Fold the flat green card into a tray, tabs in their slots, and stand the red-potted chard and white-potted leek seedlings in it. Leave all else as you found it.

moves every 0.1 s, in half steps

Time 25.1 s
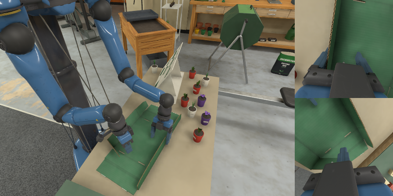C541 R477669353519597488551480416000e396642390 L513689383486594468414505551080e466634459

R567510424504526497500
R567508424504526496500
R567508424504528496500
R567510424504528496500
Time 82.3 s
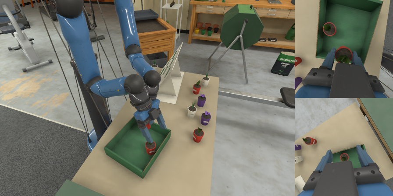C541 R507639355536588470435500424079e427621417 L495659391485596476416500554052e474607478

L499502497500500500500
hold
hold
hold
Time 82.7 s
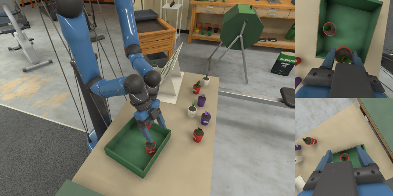C541 R507639355536588470435500424079e427621417 L495659391485596476416500554052e474607478

R496504498 L501504498
hold
R495502497 L499504497
hold
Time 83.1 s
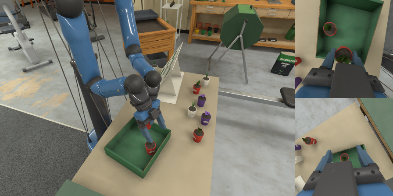C541 R507639355536588470435500424079e427621417 L495660391485596476416500554052e474607478

hold
L497542496
L497580496
L498584499
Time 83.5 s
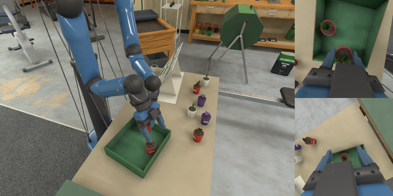C541 R507639355536588470435500424079e427621417 L495668391485596477416500554052e474607477

L498566499
L498544499
L496524498500500500514
L496512498
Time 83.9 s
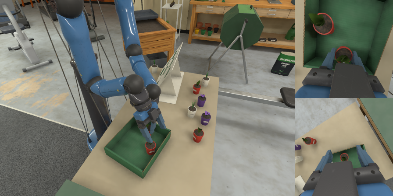C541 R507639355536588470435500424079e427621417 L495678391485596476416500554052e475606476

L499506497
hold
hold
hold
hold
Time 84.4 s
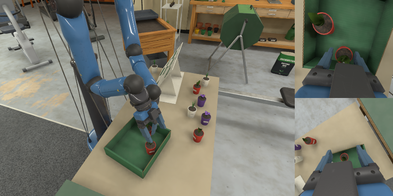C541 R507639355536588470435500424079e427621417 L495679391485596476416500554066e475606476

hold
L496458498
L498414499500500500512
L499402506500496500500
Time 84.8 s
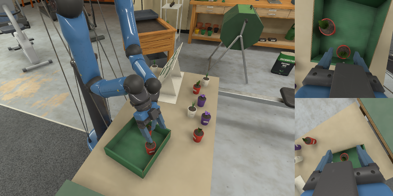C541 R507639355536588470435500424079e427621417 L495669391485596476416500554066e474607478

R503502504500498500500 L501410516498490499500
R524502532501492503500 L505430538498480499500
R548502562502484505500 L511448559496470498500
R559502579502480505500 L513456569496464500500
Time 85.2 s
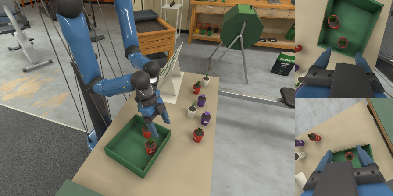C541 R514639364536590473441499419079e429620417 L497651401491595471407502538078e472612486

R560502581502480505500 L514458572496462500500
R559504579504482506500 L514458572496464498500
R558504576504480504500 L512458571496464498500
R558502576504480504500 L514462572496462500500
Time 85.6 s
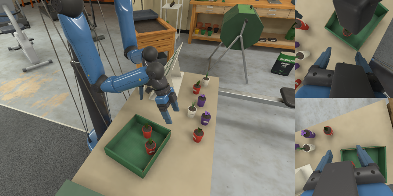C541 R528639382535592480454498411079e435620416 L501642417500594466401504510078e468617500

R557502578502480505500 L513470573496462500500
R559502579502480505500 L514484579495464497500
R559502579504482504500 L515496581495464497500
R559500579504482504500 L514502583496464500500
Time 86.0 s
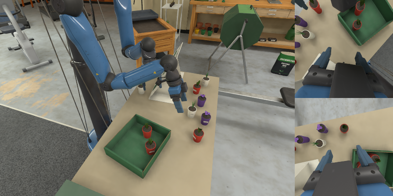C541 R542639400533593486467498406079e446617417 L505638435510592463402504482078e463620515

R557504578503480504500 L514502583496464500500
R556516572503480504500 L514502583496464498500
R551532568504480504500 L514502583496464498500
R548546566504480506500 L513502582496464500500
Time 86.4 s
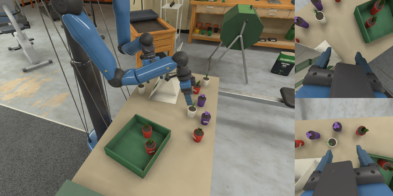C541 R553643414531595492480499402079e456614420 L508638451519591464409503459078e454621530

R547556563502482505500 L513502582494462499500
R545560563503482504500 L514504583496462498500
R540556558503482504500 L513504582496464498500
R523534534504488502500 L511504581496464498500
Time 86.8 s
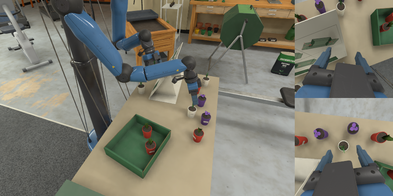C541 R565656430527596498495499400079e465609424 L513639473531589467426501433078e442618542

L510502574496466498500
R497500496 L504502542498480499500
R496500496 L497502510
hold
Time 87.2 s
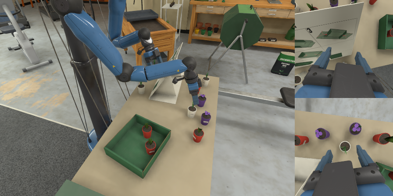C541 R565656430528596499496500400079e466609424 L514639482535589470435500424078e433615545

hold
hold
hold
L493502496
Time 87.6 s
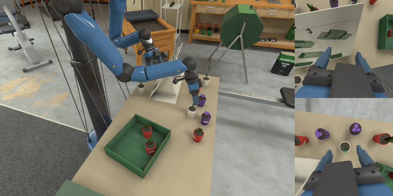C541 R565657430528596499496500400079e466609424 L515639482535589470435500424078e433615545

R496498500
hold
hold
hold
R499540497
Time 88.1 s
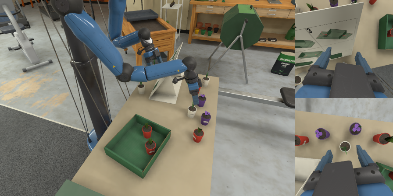C541 R565656430528596499496500400079e466609424 L514639482535589470435500424078e433615545

R499578497
R496594498
R496588498
R496560498
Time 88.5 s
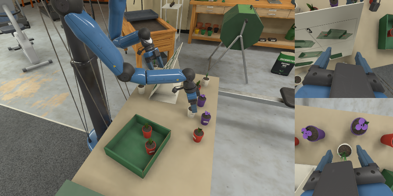C541 R566675430527596499496500400079e467608424 L514639482535589470435500424078e433615545

R495532497498500499473
R494514499
R496506500
hold
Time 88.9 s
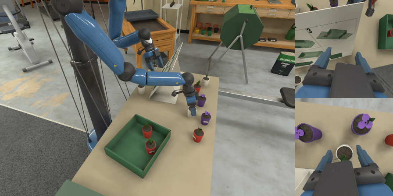C541 R566679430528596498496500400078e468608425 L514639482535589470435500424078e433615545

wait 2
R496500498500500500497
hold
R495500497
R495500497500500500496
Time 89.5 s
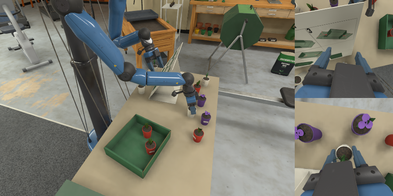C541 R566679430528596498496500400052e468608425 L514639482535589470435500424078e433615545

R496500498500500500509
R496500498
R495494497 L499496493
R487464489 L519466480
R479432479 L541432467499498497500
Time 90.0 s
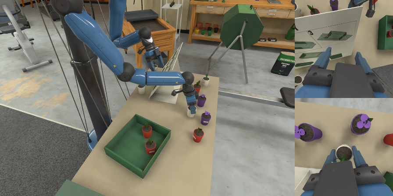C541 R565676429528596498496499400052e466609424 L516636480535589470435500424078e437616542

R466424461 L549418460
R455432446 L554422460499500497500
R450436439 L567438464499498497500
R446438437 L581458471497496496500
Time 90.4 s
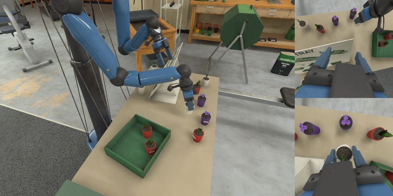C541 R556660419528596498496500400053e457613421 L530619473537587469436500423078e457621524

R445438439 L590480489500500496500
R445440439 L591500510504506497500
R444450437 L589518528506512501500
R440462432 L582532541511514505500
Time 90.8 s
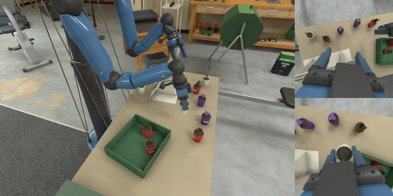C541 R545647406528596498496500400053e450616417 L551618474537588469433502426078e473620516

R435476432 L578542545513516509500
R428488433 L575548546513516513500
R420496440 L573552545512514513500
R414502448 L573552545512514508500
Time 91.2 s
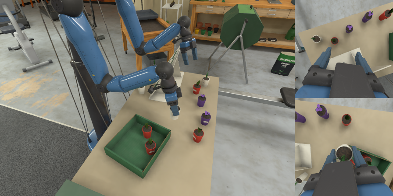C541 R530643393528596498496500400053e440619415 L569628484525593474424502435078e486616515

R410506457 L573552547510514507500
R405508462 L573552547510512507500
R406518464 L571554546511512505500
R411530467502500501500 L572556545509512504500
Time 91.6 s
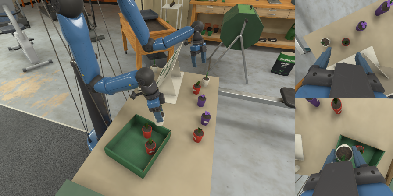C541 R510645385528596498496500400053e426621419 L585639495517596478418502443078e499611517

R416544467 L569558546508512506500
R418554468500500500500 L569560546508512506500
R421554470 L565558544509512504500
R427550472 L560554541507510504500
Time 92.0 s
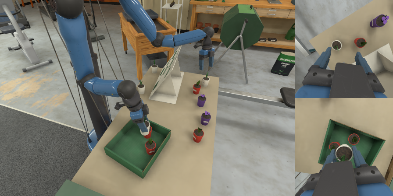C541 R492655378528596499496500400053e415621428 L602652505509598482413500451078e513602519

R451534482 L536536527505506503500
R479516492
L496502498
hold
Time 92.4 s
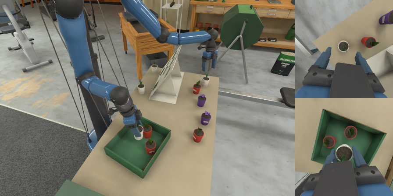C541 R486660376528596499496500400053e413620431 L607656509507598484411499454078e519597520

L493500496501500498500
hold
hold
L496498498
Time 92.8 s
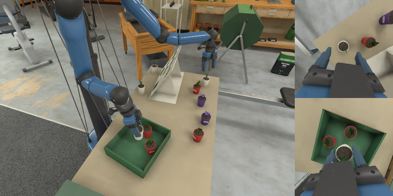C541 R486660376528596499496500400053e413620431 L607657509508598484411500454078e519598520

hold
hold
R496502494 L496496500
hold
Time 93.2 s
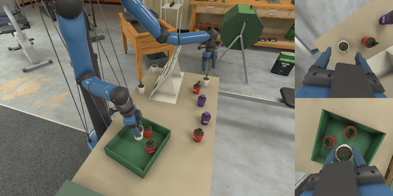C541 R487660376528596499496500400053e413620431 L607656509508598484411500454078e519598520

hold
hold
R496544498 L495538497
R496582498 L493576496
R496582498 L491586496
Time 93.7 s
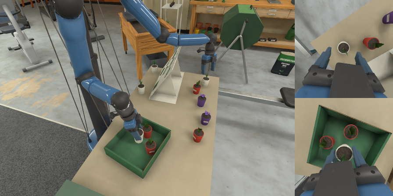C541 R486668376528596499496500400053e412620431 L607665509508598484411500454078e520597520

R496564498 L493580496
R496544498 L492556498
R496526498500500500514 L489530499500500500472
R496512498 L489510499
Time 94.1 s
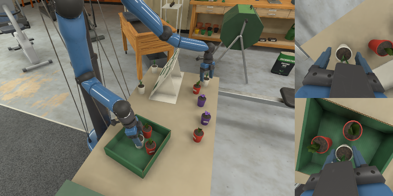C541 R487678376528596499496500400053e412620432 L607678509507598484411499454078e524593520

L487500500
R496504498
L489494499
hold
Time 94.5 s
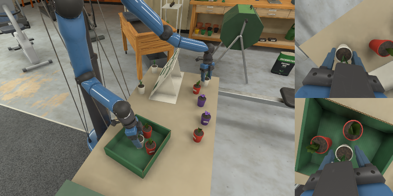C541 R487679376528596499496500400067e412620432 L607679509507598484411499454052e524593520

hold
hold
hold
R496486498 L487474494
R497470496 L486452488
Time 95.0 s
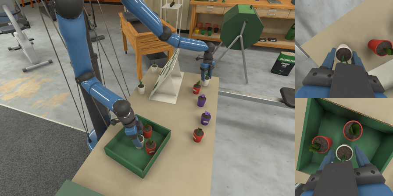C541 R487676376528596499496500400067e412620432 L607676508508598484411499454052e523594520

R496466496 L485444486
R495462497500500500512 L481440479
R496452498 L470430462
R496444498500502500500 L457420447
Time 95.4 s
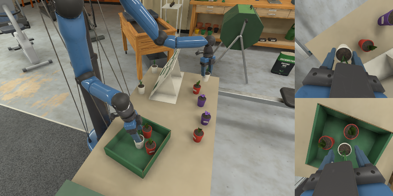C541 R486666376528596498495500400067e412620432 L602662502508598484411500454052e516601518

R495442497501504498500 L453416441
R495450497501508498500 L452420438500500500500
R492468498499514497500 L448432434
R489482499499520497500 L444448428
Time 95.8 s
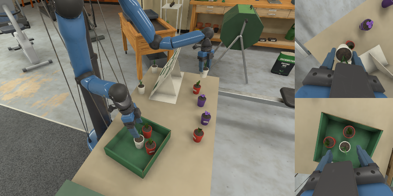C541 R485656376529596495487499401079e411620432 L592645489508598485411500453052e508605513

R487488503499524497500 L437474420
R487488503500524496500 L431494410
R487490500500522496500 L429500409
R487492500499522497500 L431500410
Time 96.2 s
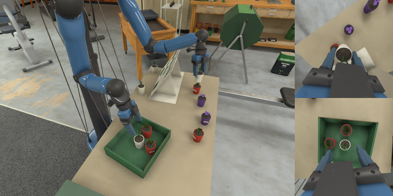C541 R483653377530595490469499405079e408619435 L577643470508598485411500453052e500609507

R486494502497524496500 L429500409
R482498505498524495500 L429502409
R479500505500522496500 L430502412
R480502504499522497500 L430500412
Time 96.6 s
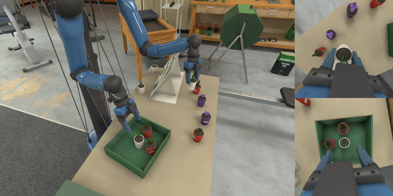C541 R480652379530594483452499412079e403618439 L562643451508598485411500453052e493611501

R480502504499524497500 L431500410
R480504504499524497500 L431500410
R480504504499522497500 L433500411
R483504503500520496500 L433500411
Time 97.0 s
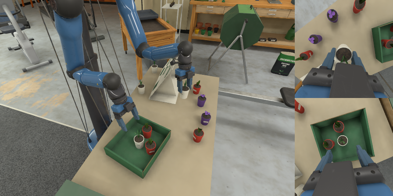C541 R477652381529593477438500422079e398616442 L548643431508598485411500454052e488611494

R488504501499512497500 L431500410
L430504412
L432512412
L434522413
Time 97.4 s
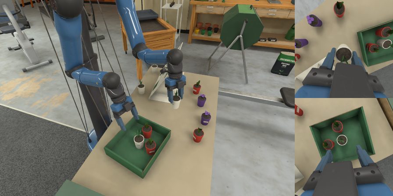C541 R476653381529592475435500424079e396615443 L533645412508599485411500454052e484608485

R496502496 L435532414
L436540417
L438542418
L436542417
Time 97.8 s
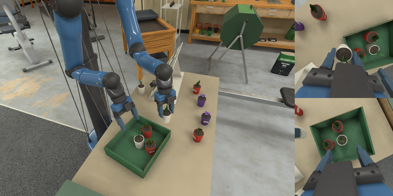C541 R476652381529593475435500424079e396615443 L519653394508599485411500454052e480604475

L436542417
L444536428
L470522458
hold
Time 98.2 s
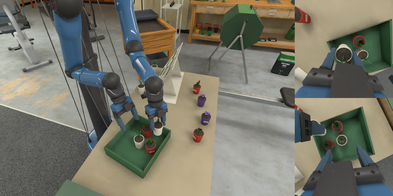C541 R476652381529593475435500424079e396615443 L510659382508599485411500454052e477597464

hold
hold
hold
hold
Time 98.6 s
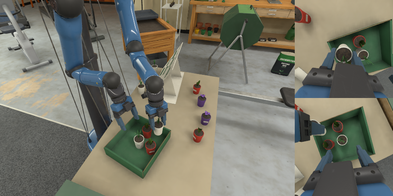C541 R477652381529593475435500424079e396615443 L510659382508598484411500454052e477597465

L501506494
hold
hold
hold
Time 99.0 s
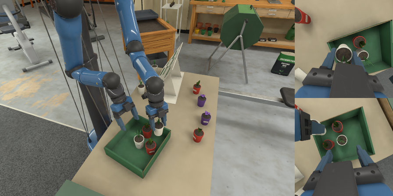C541 R476652381529593475435500424079e396615443 L510660382508598484411500454052e478597464

L498542499
L497580496
L497584496
L500566496
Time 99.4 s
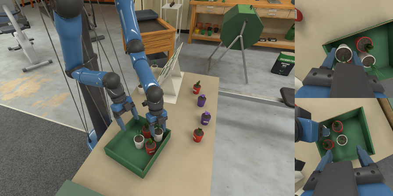C541 R476652381529593475435500424079e396615443 L510674382508598485411500454052e478594462

L500544496
L500524496501500498514
L498512495
L497508496500500500500
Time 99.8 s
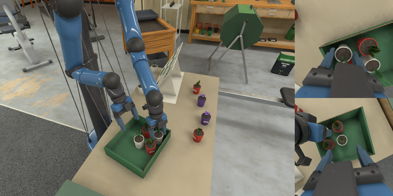C541 R476652381529593475435500424079e396615443 L510678382508598485411500454064e479591459

hold
hold
hold
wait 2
R505504522501484498500 L499466497
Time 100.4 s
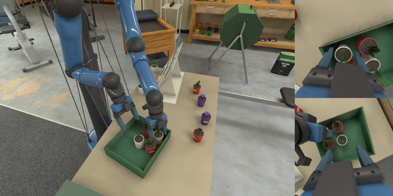C541 R476652381529593475435500424079e396615443 L510678382508598485411500454066e479591459

R513504549502468496500 L499430497500500500512
R517502560502464496500 L500424504500502500500
R519500561503464495500 L507432513500506500500
R517502560504462496500 L517448524500512500500
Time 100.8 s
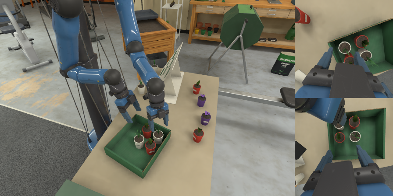C541 R481652396537592486459502409079e390613442 L512661384508598483410500457076e478598466

R518504558504462497500 L529464537500518500500
R519502556502464496500 L537482552500524500500
R518502558503464495500 L543492562499528502500
R515502559503464495500 L546496565499528502500
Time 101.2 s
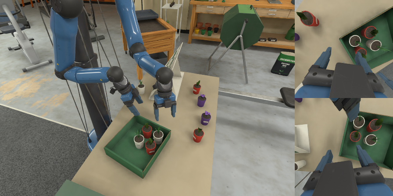C541 R486652409542591498486504401079e385612437 L521657396504598481403499474078e480604475

R515502559502464496500 L546498565498528499500
R517502560504464497500 L545502567498530499500
R515502559504464496500 L546502565500530500500
R515502559503464495500 L546502565500530500500
